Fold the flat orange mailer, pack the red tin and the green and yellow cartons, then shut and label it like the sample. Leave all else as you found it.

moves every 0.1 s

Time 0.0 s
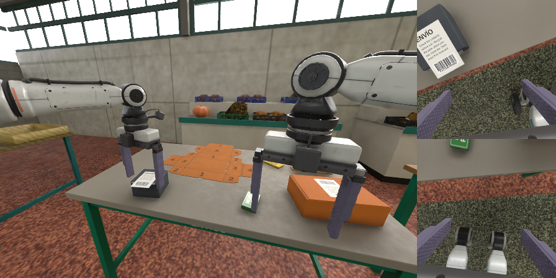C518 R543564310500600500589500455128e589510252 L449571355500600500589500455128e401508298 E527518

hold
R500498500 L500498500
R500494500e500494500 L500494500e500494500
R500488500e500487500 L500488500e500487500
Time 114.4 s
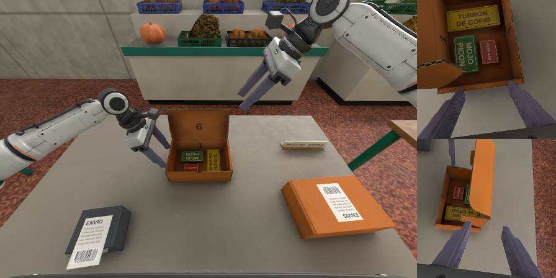C548 R528568354453587514505487599056e603538291 L460621334533595500502500400080e390564278 E500548

R456487503507504499500
R450498503506504499500
R448501503506503498500e472491513
R448501504506503498500
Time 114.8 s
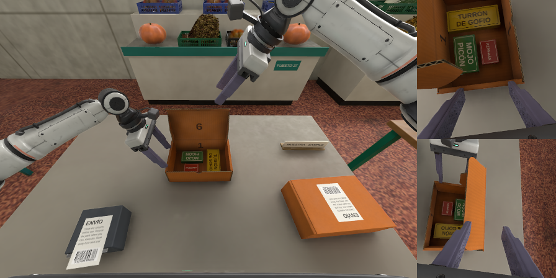C548 R507565354456586525510477597056e593534297 L460621334533595500502500400080e390564278 E500548

R449501504506503499500
R450504503506503499500
R454508503506503499500
R470516503504502499500
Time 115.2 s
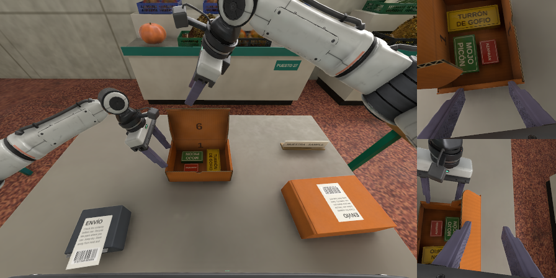C548 R485566354460585535514468594056e577531301 L460621334533595501502500400080e390564278 E500548

R487522501
R497520491502500499500
R500515482504501497500e506499499
R500513477504502496500
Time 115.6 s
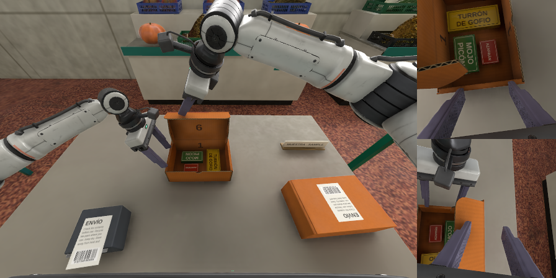C548 R481573350463584540514463592056e576534302 L460621334533595500502500400080e389564278 E500548

R500514476504502496500
R500521470506502494500
R500529464507503492500
R500535465508503492500
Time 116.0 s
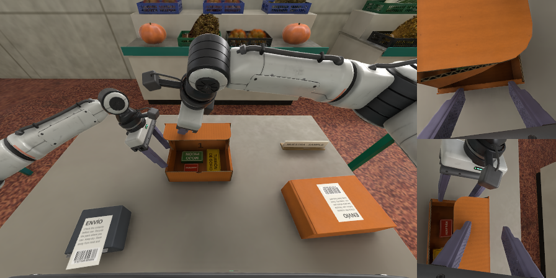C548 R482581336472583549514453587056e575534302 L460621334533595501502500400080e390564278 E500548

R500539470508502492500
R500542476505501491500
R500542482502501491500
R500532494
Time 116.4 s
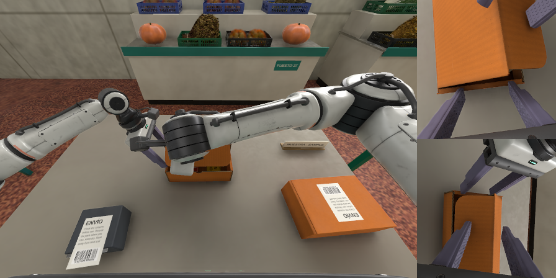C548 R481598324484580557510444582056e565539303 L461621335533595501502500400080e390564278 E500548

R500520506499500498500e496504500
R500512512e501501500
R500507513
R500504510
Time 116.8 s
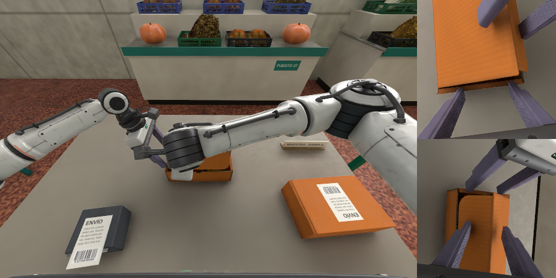C548 R481604326485581556509444583056e565541303 L460621335533595501502500400080e390564278 E500548

hold
hold
hold
R500501508
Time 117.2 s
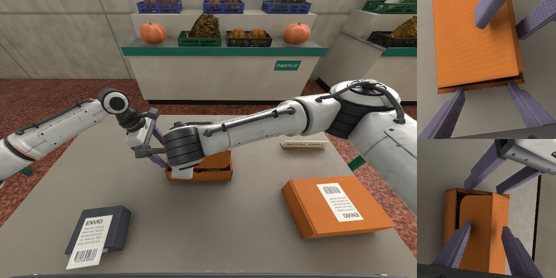C548 R481604326485581556509444583056e565541303 L460621335533595501502500400080e390564278 E500548

R500502511501501500500
R500507508
R500514503
R500518500
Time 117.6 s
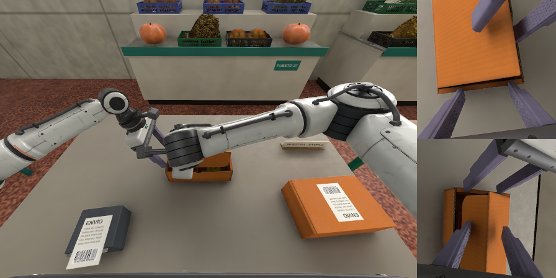C548 R481607327486581557509444582056e564543303 L460621335533595501502500400080e390564278 E500548

R500519498
R500512499
R500505502
hold
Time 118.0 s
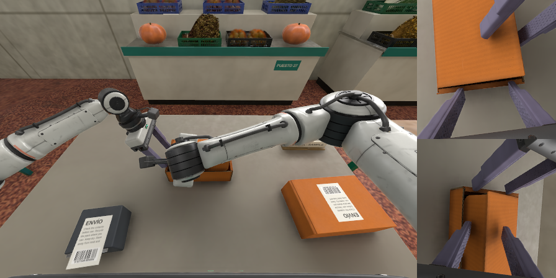C548 R481612326485581557509444582056e564546303 L460621335533595501502500400080e390564278 E500548

hold
R497503495492499500500
R494506485485498500500
R495509483483497500500
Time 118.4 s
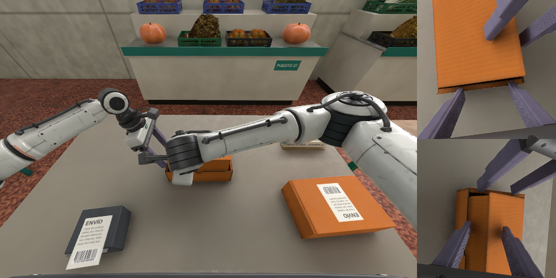C548 R481613322485587548508453588056e564547303 L460621334533595500502500400080e390564278 E500548

R497511485483497500500
R499513490486498501500
R499515493489498501500
R500514497492498500500
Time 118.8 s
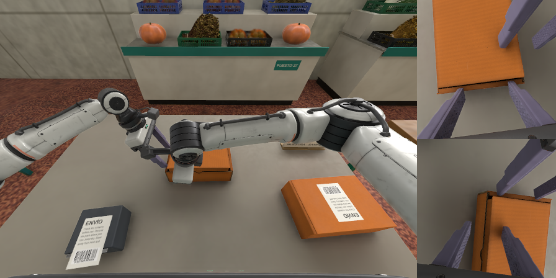C548 R480619317484594529505472596056e566550302 L460621334533595501502500400080e390564278 E500548

R500512499495499500500
R500508500
R500503501499500500460
R499491501499500502460e505493501
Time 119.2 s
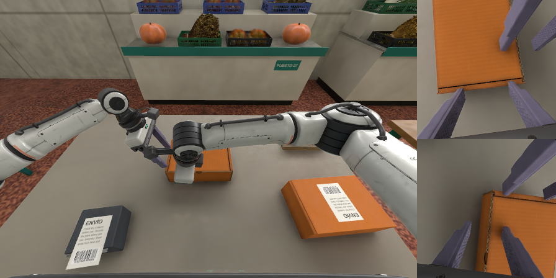C548 R480622316483596524504476597056e566552302 L460621334533595501502500400080e390564278 E500548

R500479503498500506460
R508471509498499509500
R518470515497499512465
R528478521497499512500
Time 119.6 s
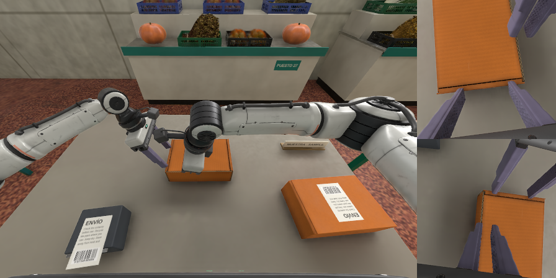C548 R484610319471593521506479598016e578548301 L461621334533594501502500400080e390564278 E500548

R535488525498499511500
R537493527498499511500
R537494527497499511500
R538494527497499511500
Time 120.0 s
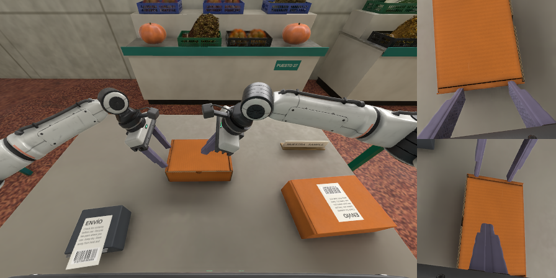C548 R500605330455587518508484598000e600551292 L460621334533595501502500400080e390564278 E500548

R538494527498499511500
R538494527498499510500e528503478
R536494526498499510500e521502482
R529495521499499508500
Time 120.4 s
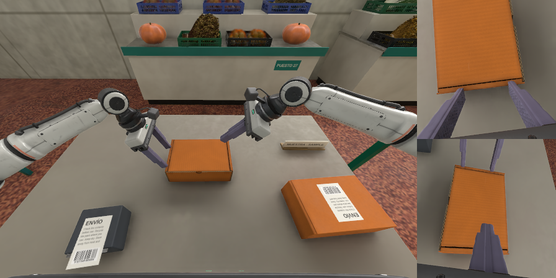C548 R516602341441579514508488599000e613553282 L460621334533595501502500400080e390564278 E500548

R521497515499500506500
R511499509499500503500
hold
hold
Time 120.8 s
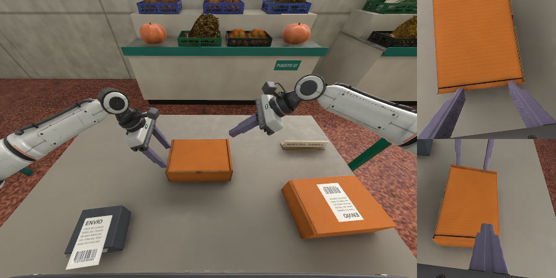C548 R522600345436576514509490599000e615554280 L460621334533595501502500400080e390564278 E500548

hold
hold
hold
R499502502
R499503503
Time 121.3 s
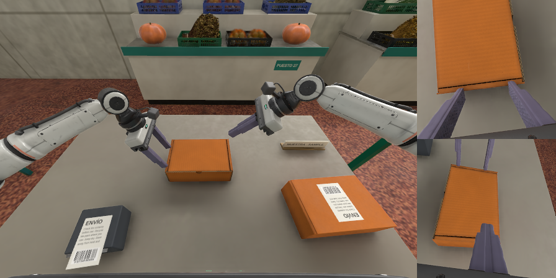C548 R522600345436576514509490599000e615554280 L460621334533595501502500400080e390564278 E500548

hold
hold
hold
L499509500
L499501500
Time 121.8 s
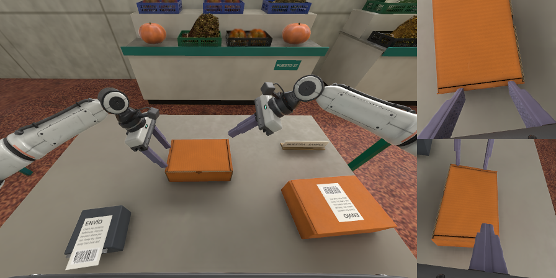C548 R522601345436576513509490599000e615554279 L460621334532595500502500400080e390564277 E500548

L499488501500500502500
L499476501501501501460
L500474501501501500500
L499482500500501500500
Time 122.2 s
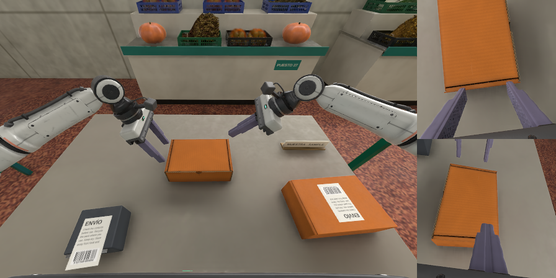C548 R522600345436576513509490599000e615554279 L460612334531595501501500400062e390561279 E500548

L500491501
hold
hold
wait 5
L500500498
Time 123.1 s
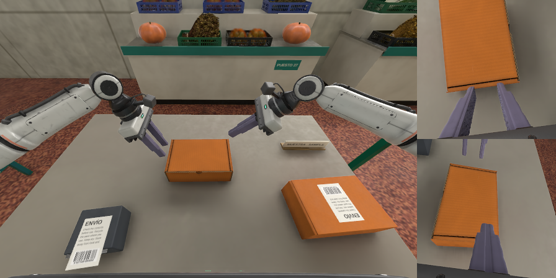C548 R522601345436576513509490599000e615554279 L460611334531595500501500400040e390560279 E500548

hold
hold
hold
B497500503
B490500513
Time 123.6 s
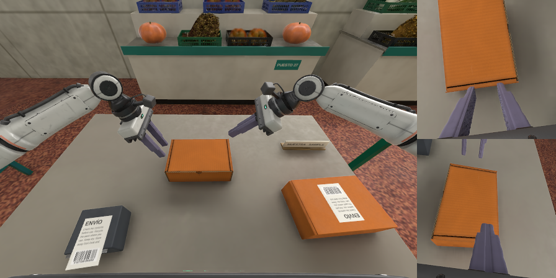C548 R522601344436576513509490599000e615554279 L460611333531595500501500400040e389560278 E500548

B479499528
R498499499 L498499499 B467499542
L498499498 B458498554
B452497563
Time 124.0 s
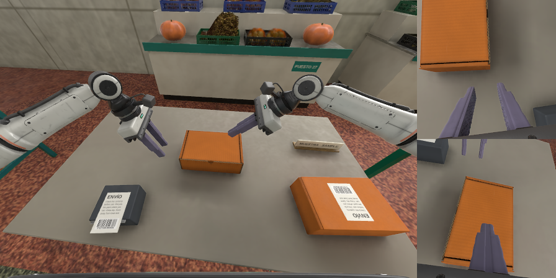C548 R522601345436576513509490599000e614554279 L460611333531595500501500400040e389560278 E500548

R500500499 L500500499 B448497568
B446497570
B446497570
R500500500 B449496566
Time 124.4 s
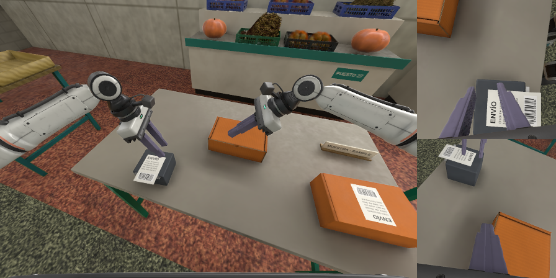C548 R522601345436576513509490599000e615554280 L460611334531595500501500400040e389560278 E500548

B455497559
B463498550
B472499538
R501501501 B482499523
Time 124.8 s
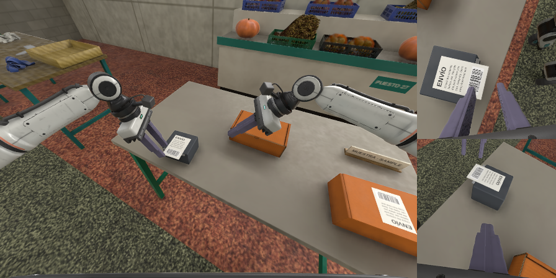C548 R522601345437576513509490599000e615554280 L460610334531595501501500400040e389560279 E500548

R502501501 L501501501 B493500509
R503501501 L502501502
hold
hold
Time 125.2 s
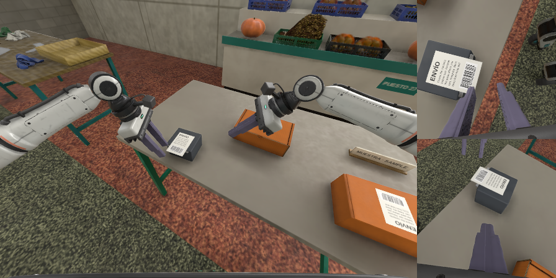C548 R522601344436576513509490599000e615554279 L460611334531595500501500400040e389560278 E500548

hold
hold
hold
R500500500 L501500500504501501500
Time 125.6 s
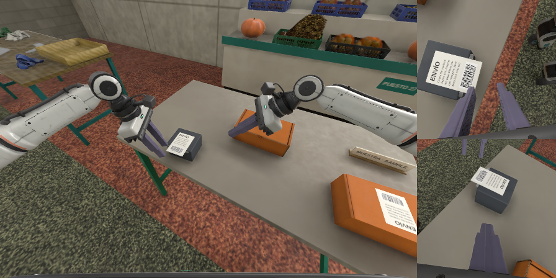C548 R522601344436576513509490599000e615554279 L460611334531595500501500400040e389560279 E500548

L502500500508503501500
L502500500512504502500
L502499501516504503500
L503499501517505503500
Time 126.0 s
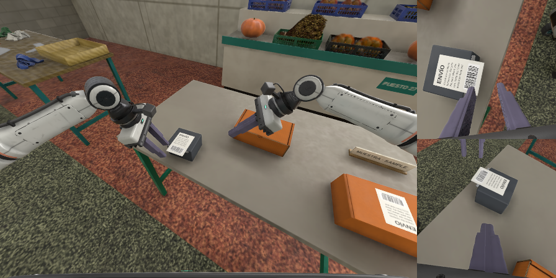C548 R522601344436576513509490599000e615554279 L461610334528595516495518402040e386560275 E500548

L503499501517505503500
L503499502517505503500
L504499501517505503500
L503499501516506503500
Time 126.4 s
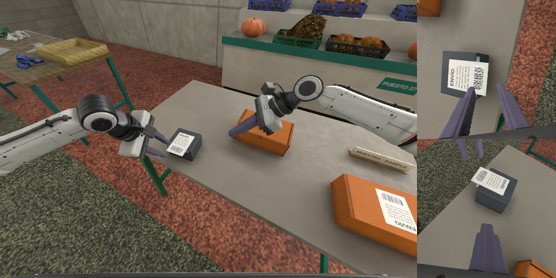C548 R522601344436576513509490599000e615554279 L462610334526589538486543411040e382561269 E500548

L503499501516506503500
L503499502517505503500
L503500501517505502500
L505504500515505502500
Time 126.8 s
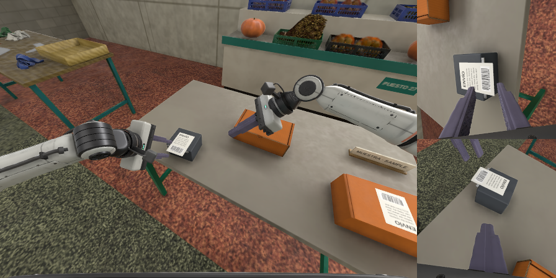C548 R522601344436576513509490599000e615554279 L464610335526578557477563426040e379563264 E500548

L505509498512504502500
L504516497507502501500
L502521497
L500514499
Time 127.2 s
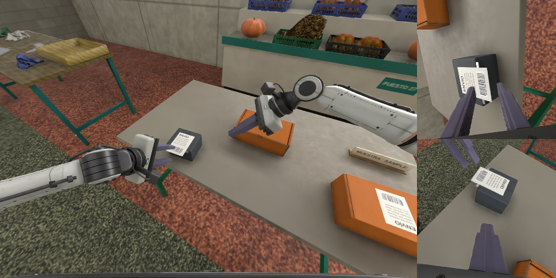C548 R522601344436576513509490599000e615554279 L465616334527571565473571434040e378567260 E500548

L500505500500500500500
hold
hold
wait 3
L500499501
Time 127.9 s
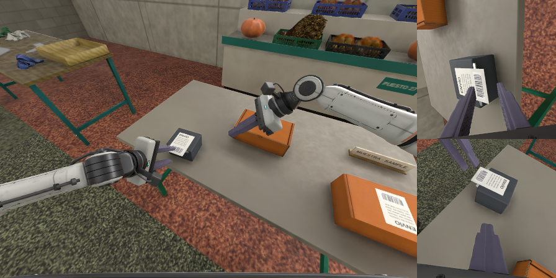C548 R522601344436576513509490599000e615554279 L465617334527571565473571434040e378568259 E500548

hold
hold
hold
L502506507
L505511514
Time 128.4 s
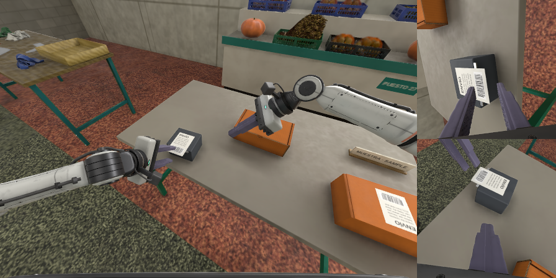C548 R522601345436576513509490599000e615554279 L466618335527571565473571434040e379569260 E500548

L507511516
L507507516501500501460
L505500512
L502493506500500500500
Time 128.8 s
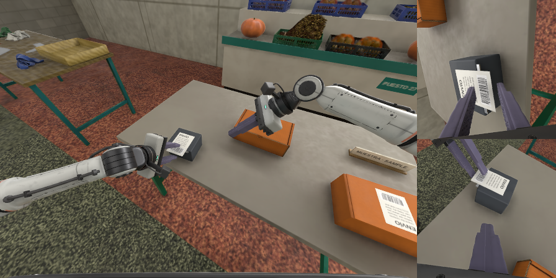C548 R522601344436576513509490599000e615554279 L469621342527571566472571435040e383571264 E500548

L500493502
hold
hold
hold
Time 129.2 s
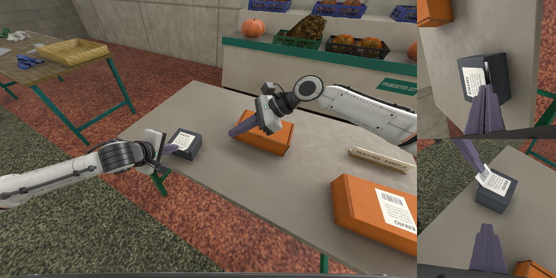C548 R522601345436576514509490599000e615554280 L469617343527569567473572436000e383570265 E500548

L500511499
hold
hold
L500504500
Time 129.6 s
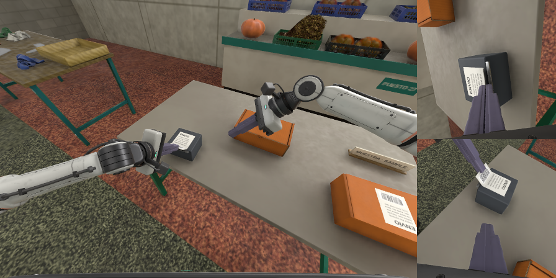C548 R522601345436576514509490599000e615554280 L469617343528569567474573437000e383570265 E500548

L501496500
L502484502
L502472504
L503470505
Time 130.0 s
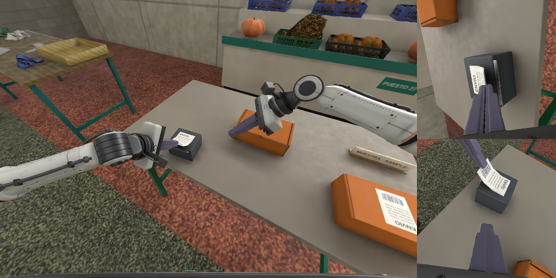C548 R522601344436576513509490599000e615554279 L469610344527571566473571435000e383567267 E500548

L503471507e502486512
L503471508
L503472508
L503477507
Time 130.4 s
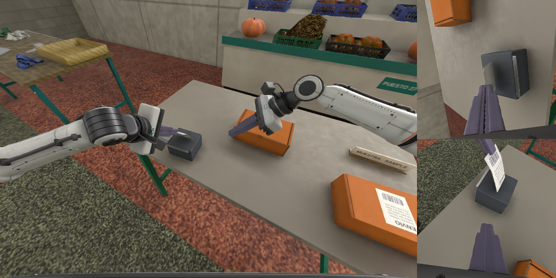C548 R522601344436576513509490599000e615554279 L471597347527571565473571435000e385562273 E500548

L502484505
L501492502
L500497501
hold
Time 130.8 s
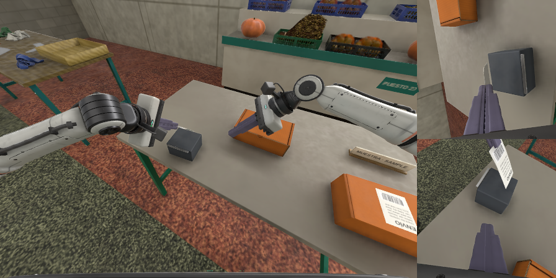C548 R522601344436576513509490599000e615554279 L471592348527571565473571435000e386560275 E500548

hold
hold
hold
L500501499
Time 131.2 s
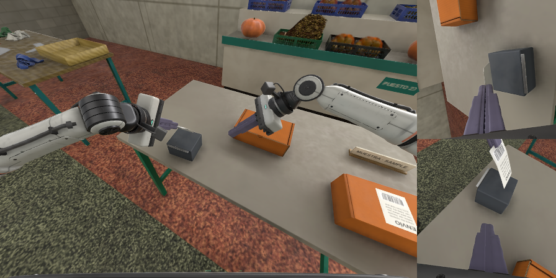C548 R522601344436576513509490599000e615554279 L471592348527571565473571435000e386560274 E500548

hold
hold
hold
B504500495
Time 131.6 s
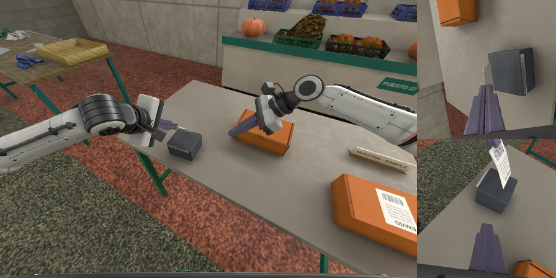C548 R522601344436576513509490599000e615554279 L471593348527571565473571435000e385560274 E500548

B514500482
R501501501 L501501501 B526499465
L502502503 B537498450
B543498442
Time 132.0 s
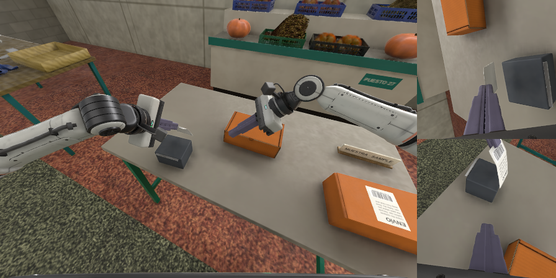C548 R522601345437576514509490599000e615554279 L471593348527571566473571435000e386560275 E500548

R501500500 B543498442
B538498449
B528499462
B514500480
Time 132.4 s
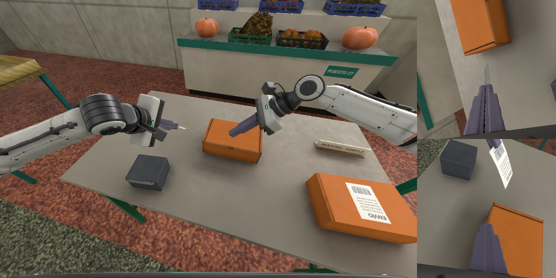C548 R522601344436576513509490599000e615553278 L471593348527571565473570434000e386560274 E500548

R498499499
L498498497
hold
hold
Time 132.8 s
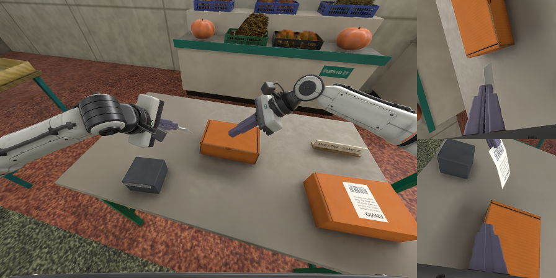C548 R522601345436576513509490599000e615554279 L471593348527571565473571435000e386560275 E500548

hold
hold
R501500501 L502500500
R509500505500502500500 L512500503500499500500
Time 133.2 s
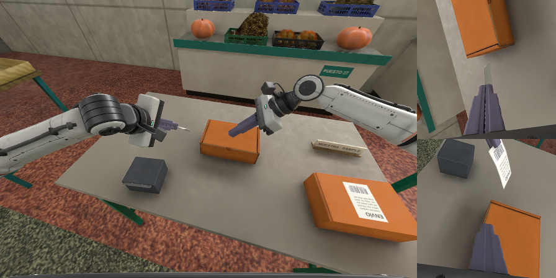C548 R522601345436576513509490599000e615554279 L471593348527571565473571435000e386560275 E500548

R519500510500504500500 L524499507500498500500
R531500516500506500500 L537499510500497500500
R538500520500507500500 L546499512500496500500
R540500521500508500500 L549499513500496500500
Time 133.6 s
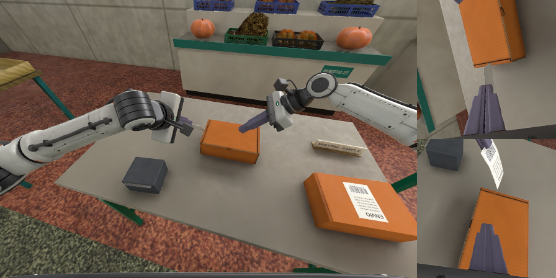C548 R535601351438576519517490598000e618553276 L487592352524571566476571433000e401563286 E500548

R540500521500508500500 L550498513500496500500
R540500520500508500500 L550498513501496500500
R539500520501508500500e506495495 L550498513501496500500
R532500517501506500500 L549499513500497500500
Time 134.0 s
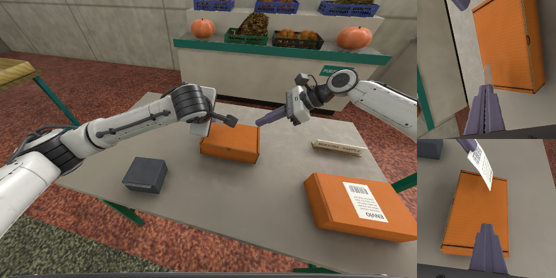C548 R552600360440576526529490595000e621552273 L509592358520571568480571432000e424563296 E500548

R522499512500504500500 L547499512500497499500
R511500506 L539498510501497499500
L528499507501498500500
L514499504
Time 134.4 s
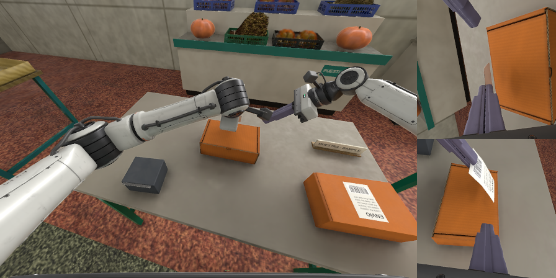C548 R558600363441576528532490594000e621552273 L526591362516571569483571431000e443561299 E500548

R500500500 L503499501500500499500
L499500500
R500500500500501500500
hold
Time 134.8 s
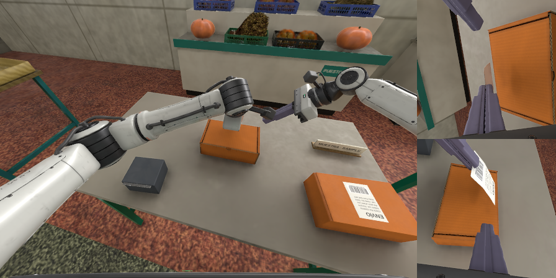C548 R558600363441576529533490594000e621552273 L527591362517571569483571431000e444561299 E500548

hold
L500500500
hold
R500499499
R500498498
hold
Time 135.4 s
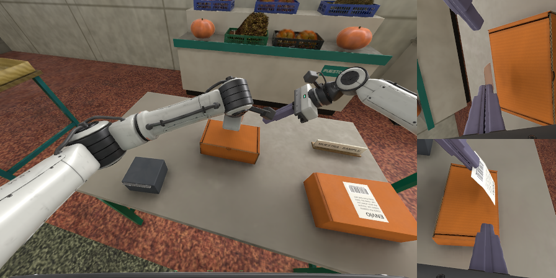C548 R558600363441576529533490594000e622552272 L527591362517571569483571431000e444561299 E500548

hold
hold
L500509500
L501517501
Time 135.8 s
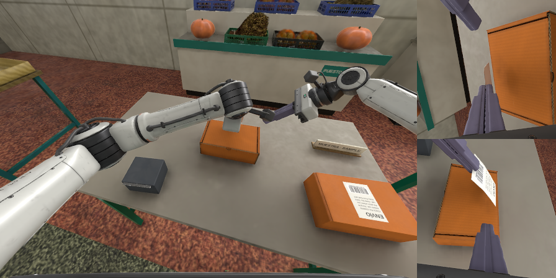C548 R558600363441576529533490594000e622552272 L527594362517571569483571431000e444562299 E500548

L500521501
L500519499
L498516495
R498501500 L497514489
